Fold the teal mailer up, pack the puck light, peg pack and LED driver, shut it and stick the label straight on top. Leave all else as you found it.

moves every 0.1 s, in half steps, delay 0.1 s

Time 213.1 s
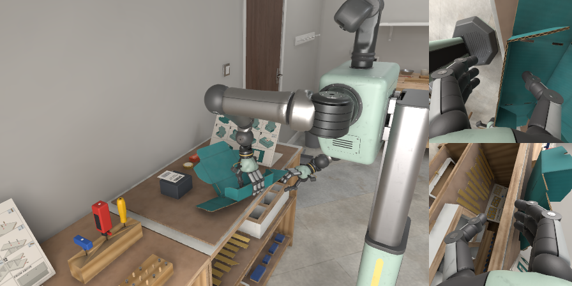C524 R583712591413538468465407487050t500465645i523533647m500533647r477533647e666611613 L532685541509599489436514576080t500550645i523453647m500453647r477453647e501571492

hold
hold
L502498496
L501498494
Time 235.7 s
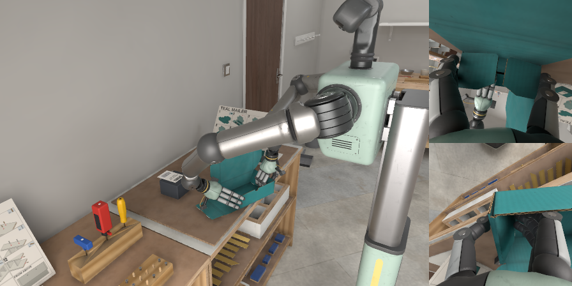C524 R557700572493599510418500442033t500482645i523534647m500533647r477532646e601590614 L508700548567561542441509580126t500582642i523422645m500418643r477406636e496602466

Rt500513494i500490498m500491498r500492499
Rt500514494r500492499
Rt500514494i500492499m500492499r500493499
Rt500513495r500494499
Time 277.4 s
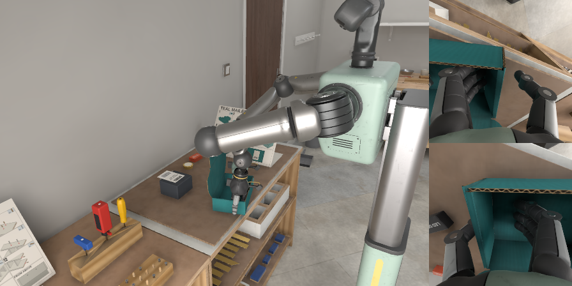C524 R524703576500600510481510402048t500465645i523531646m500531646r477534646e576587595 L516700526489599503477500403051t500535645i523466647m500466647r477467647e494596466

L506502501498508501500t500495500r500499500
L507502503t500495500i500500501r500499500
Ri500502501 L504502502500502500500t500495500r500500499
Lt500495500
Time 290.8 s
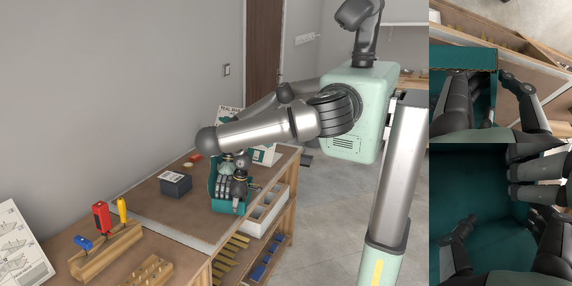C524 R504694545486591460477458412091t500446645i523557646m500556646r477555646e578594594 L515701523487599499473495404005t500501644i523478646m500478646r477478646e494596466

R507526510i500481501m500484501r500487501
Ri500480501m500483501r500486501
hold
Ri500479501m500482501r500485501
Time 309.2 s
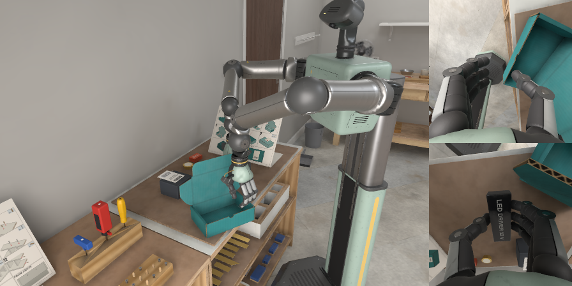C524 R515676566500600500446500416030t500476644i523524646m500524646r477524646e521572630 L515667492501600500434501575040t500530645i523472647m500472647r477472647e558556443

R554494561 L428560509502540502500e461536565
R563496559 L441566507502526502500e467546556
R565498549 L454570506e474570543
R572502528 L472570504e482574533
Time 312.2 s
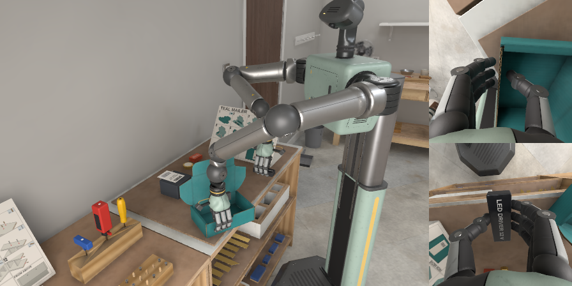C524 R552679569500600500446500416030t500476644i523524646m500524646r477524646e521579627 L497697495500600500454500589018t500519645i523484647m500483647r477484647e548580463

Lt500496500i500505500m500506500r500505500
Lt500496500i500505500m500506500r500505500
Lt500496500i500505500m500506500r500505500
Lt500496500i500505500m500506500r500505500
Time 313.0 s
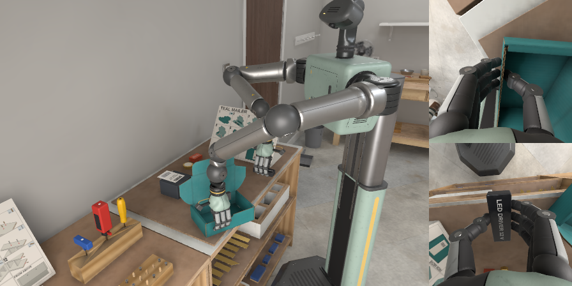C524 R552679569500600500446500416030t500476644i523524646m500524646r477524646e521579627 L497697495500600500454500589000t500511646i523493647m500494648r477494647e548580463

Lt500484490i500509495m500510494r500509495
Lt500482490m500511495
Li500510496m500511495r500510496
hold
L502498498
Lt500482491
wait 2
Rt500520493i500486496m500487497r500487496 L516498522500492500500
L527498545500484500500
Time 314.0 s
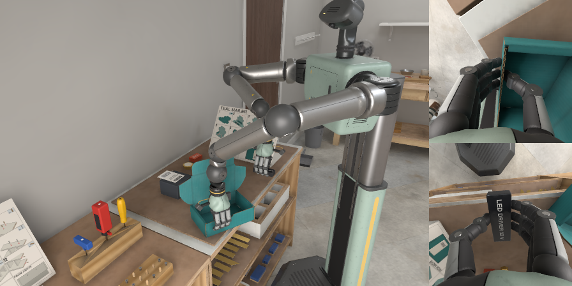C524 R552679569500600500446500416030t500476644i523524646m500524646r477524646e521579627 L497698495500600500454500589000t500510644i523495646m500495647r477495646e548580463

L533498554500482502500
L531498552500484502500
L531498554500484500500
L531498552500484500500
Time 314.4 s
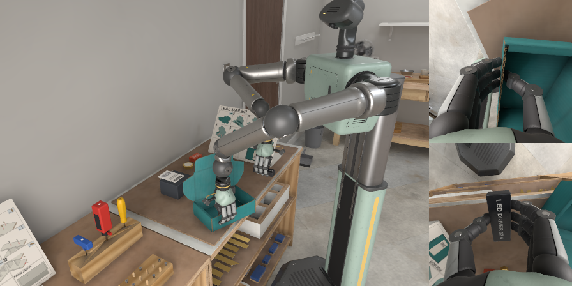C524 R552679569500600500446500416030t500475644i523524646m500523646r477523646e521579627 L503697506500600500443500582000t500510644i523495646m500495647r477495646e547581465

L529498552500482500500
L529498554500482500500
L529498554500484500500
L529498554500484500500
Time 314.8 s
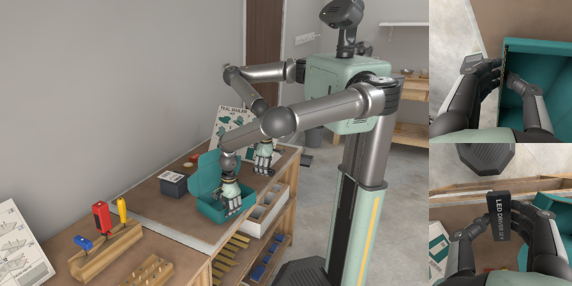C524 R552679569500600500446500416030t500475644i523524646m500523646r477523646e521579627 L509697517500600500433500574000t500510644i523495646m500495647r477495646e547583469

L529498554500484500500
L529498554500484500500
L529498552500484500500
L529498554500482502500
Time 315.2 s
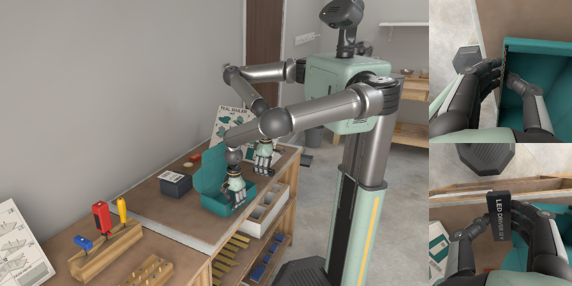C524 R552679569500600500446500416030t500475644i523524646m500523646r477523646e521579627 L515697529501600500424501565000t500510644i523495646m500495647r477495646e546586475

L527498553500484502500
L526498551502486500500
L516498530502490500500
hold
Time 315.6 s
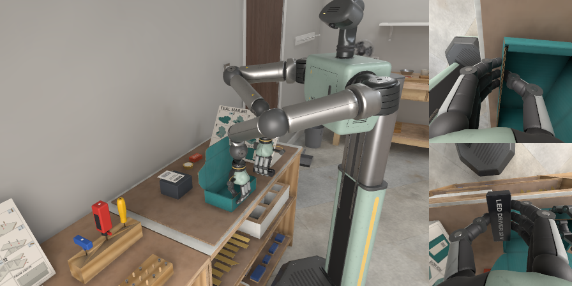C524 R552679569500600500446500416030t500475644i523524646m500523646r477523646e521579627 L520697541500600500417500555000t500510644i523495646m500495647r477495646e545589482

hold
L503498497
Lt500486493i500507497m500508497r500507497
Lt500495498i500502499m500503499r500502499
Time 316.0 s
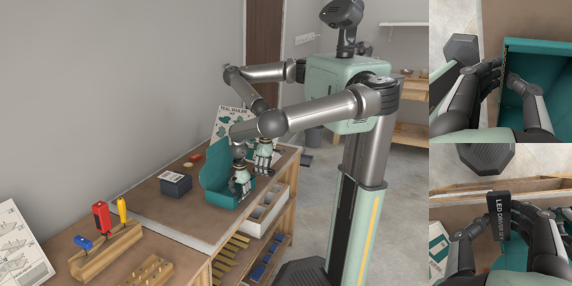C524 R552679569500600500446500416030t500475644i523524646m500523646r477523646e521579627 L521697542500600500416500554000t500510644i523495646m500495647r477495646e545589483

Lt500501500i500499500m500499500r500499500
hold
Lt500501500i500499500m500499500r500499500
Lr500499500
Lt500503500i500497500m500497500r500497500
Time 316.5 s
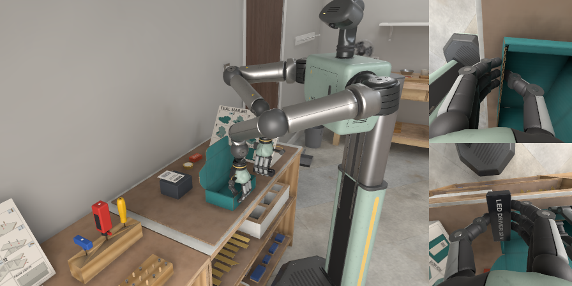C524 R552679569500600500446500416030t500475644i523524646m500523646r477523646e521579627 L521697543500600500416500554002t500512645i523493647m500493647r477493647e545589483

Lt500507500i500492500m500492500r500492500
Lt500511500i500489500m500488500r500489500
Lt500511500i500488500m500487500r500487500
Lt500507500i500491500r500491500
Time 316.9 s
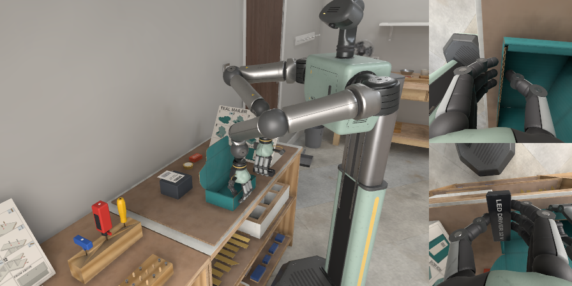C524 R552679569500600500446500416030t500475644i523524646m500523646r477523646e521579627 L521697543500600500416500554017t500519645i523485647m500485647r477485647e545589483

Lt500503500
hold
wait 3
L502496498
L502486498
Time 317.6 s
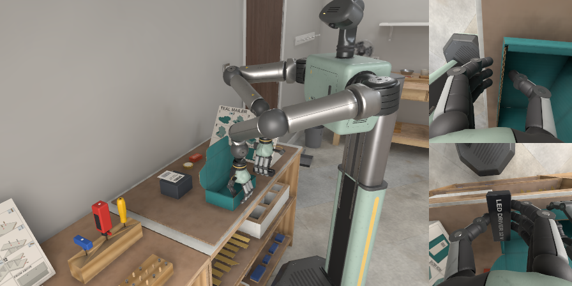C524 R552679569500600500446500416030t500475644i523524646m500523646r477523646e521579627 L521697542500600500416500554028t500524645i523478647m500478647r477478647e545589483

L501472494
L497450485
L492430472
L484422451
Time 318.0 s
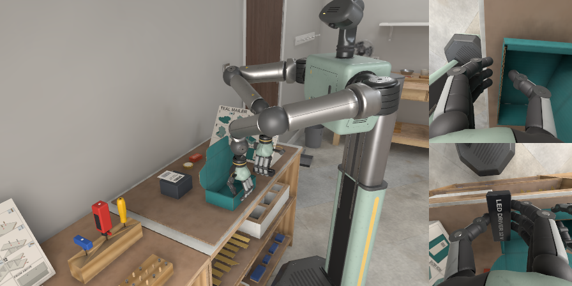C524 R552679569500600500446500416030t500475644i523524646m500523646r477523646e521579627 L521691541500600500416500554028t500524645i523478647m500478647r477478647e545586480

R501498496 L480430432
R489496493 L478442417
R474496490 L474452404
R445496480e500484502 L473458402e521450443
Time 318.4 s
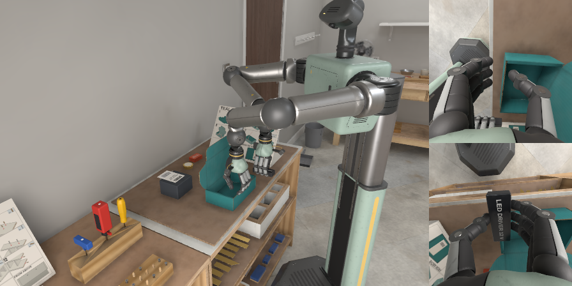C524 R551679569500600500446500416030t500475644i523524646m500523646r477523646e521579627 L516676527500600500416499554028t500524645i523478647m500478647r477478647e546575467

R420498472e498480498 L469456401e522438449
R404500470500502500500e497486493 L465454408e519452461
R402506472e496494489 L460452413498502500500e518464467
R399510473e496500483 L450448419
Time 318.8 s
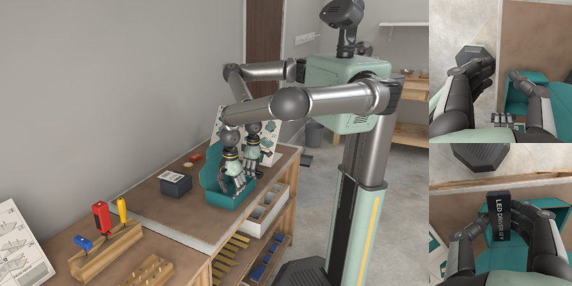C524 R535679563500600500445500416030t500475644i523524646m500523646r477523646e520576627 L508667506500600500416500554028t500524645i523478647m500478647r477478647e551564454

R407514477e495506476 L451450428
R443508487e496500483 L470468459500500500500
R484502497 L492488488
L504496501500500500500
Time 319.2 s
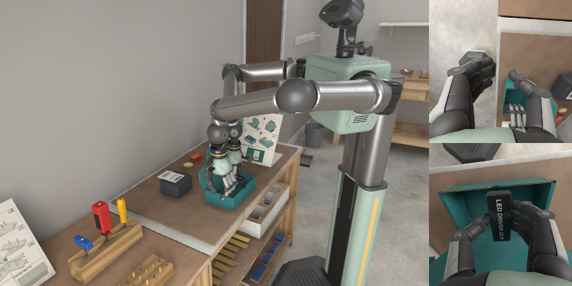C524 R516682559501600500445501416030t500475644i523524646m500523646r477523646e520576623 L498658492500600500417500555028t500524645i523478647m500478647r477478647e554558450

hold
L504500501
hold
hold
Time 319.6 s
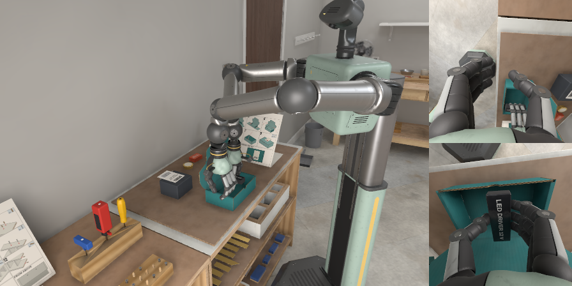C524 R516682559500600500445500416030t500475644i523524646m500523646r477523646e519576623 L499657492500600500417500555028t500524645i523478647m500478647r477478647e554558450

L502500500
R504498501 L502500500
hold
hold
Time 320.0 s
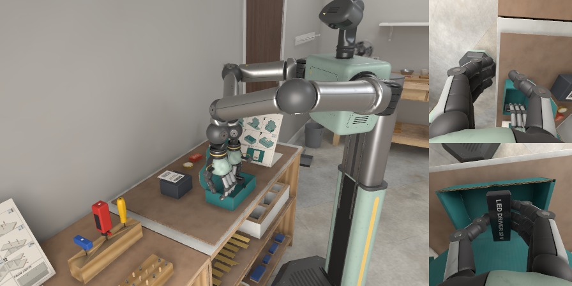C524 R516682559500600500445500416030t500475644i523524646m500523646r477523646e520576623 L498658492500600500417500555028t500524645i523478647m500478647r477478647e554558450

hold
R497514503
R492530507
R492542507
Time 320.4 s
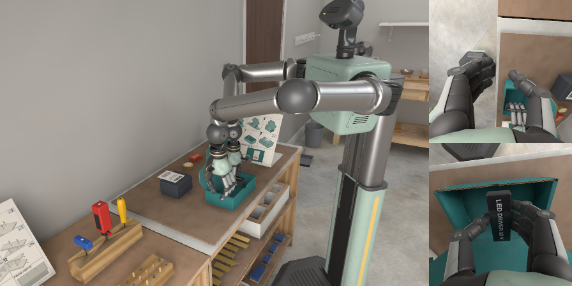C524 R515684559500600500445500416030t500475644i523524646m500523646r477523646e520577623 L498658492500600500417500555028t500524645i523478647m500478647r477478647e554558450

R492546507500498500500
R497552503
R500552502
R502546500
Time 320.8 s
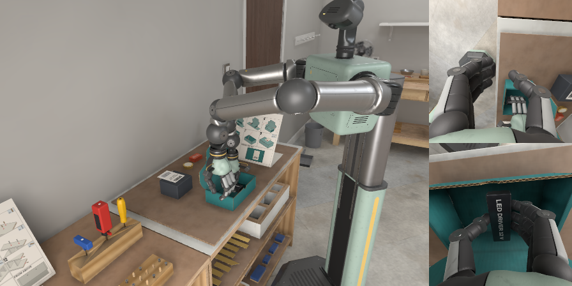C524 R513695560501600500446501416030t500475645i523524646m500523646r477523646e520583622 L498658492500600500417500555028t500524645i523478647m500478647r477478647e554558450

R500534500
R502528500e502516490
R504520501e501508494
R502510500e500504492
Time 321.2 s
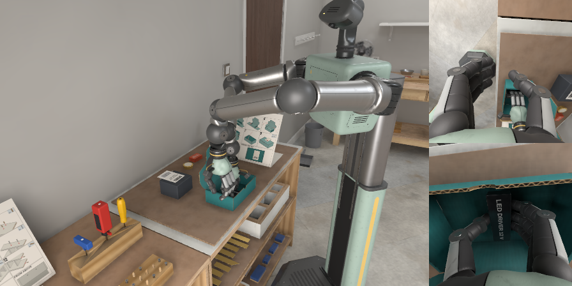C524 R513703560501600500446500416030t500475645i523524646m500523646r477523646e521589620 L498658492500600500417500555028t500524645i523478647m500478647r477478647e554558450

hold
hold
hold
Rt500511497i500494499m500494499r500494499
Rt500501500i500500501m500499500r500500501
